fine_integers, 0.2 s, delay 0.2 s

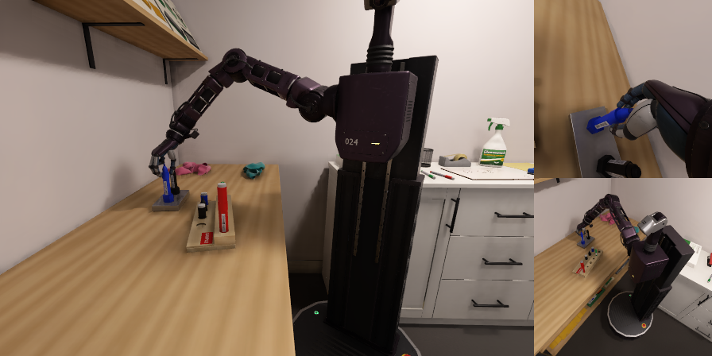R 338 -599 927, 0 0 -100, 99 -16 0, 29, tips 12 19 104, 20 60 105, 6 60 105, -8 34 54, -18 33 49. Base. Camera 806 192 1146, -77 -58 -27, -60 80 0
33833,-59875,92713,23948,20304,-59,2857,1243,1909,10435,1992,6007,10526,557,6044,10490,-813,3371,5353,-1799,3313,4859,0,0,0

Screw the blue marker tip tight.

33788,-59974,92685,18423,25453,-42,2186,1293,2108,10461,1992,5515,10529,557,5581,10517,-819,3345,5497,-1742,3265,4978,-19,-1,-3
